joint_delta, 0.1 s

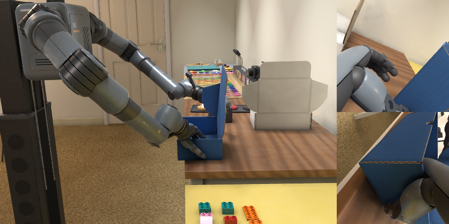R joints 46 56 -91 96 -21 -11 36, 542 -85 801, 62 -4 -78, 4 100 -2, 5, tips 16 34 123, 24 56 122, 6 56 123, -13 55 120. L joints 31 62 -66 93 46 14 92, 612 150 916, 11 -93 -35, -99 -11 -1, 57, tips 16 -7 123, 27 -80 125, 6 -80 125, -16 -80 121. Torso joints 707. Base. Camera 512 -1220 1247, -7 97 -25, 100 6 -4

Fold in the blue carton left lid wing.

R489485506474496508497495t503517495i500497499m500498499r500499500 L612504368459468565583490t500492500i500504500m500504500r500504500 T499 B500500500
